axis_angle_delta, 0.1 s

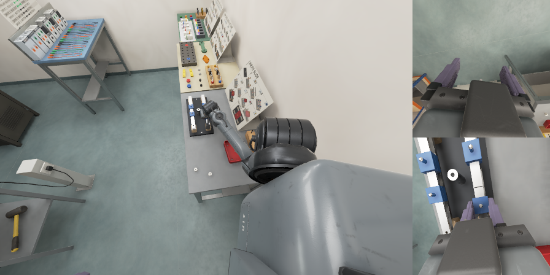R 297 -643 926, 16 -41 -90, -93 -36 0, 33. L 579 274 968, 0 0 -100, 0 -100 0, 94. Base. Head -77 60. Camera 174 -65 1673, 11 -49 -87, -98 -22 0

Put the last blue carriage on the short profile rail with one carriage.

right position: 1.0 -2.3 0.1; rotation: -0.35 -0.93 -0.10 0.3; gripper: 2.3
left position: 0.0 0.1 0.1
base: 0.0 0.0 0.0
head: 0.1 0.0
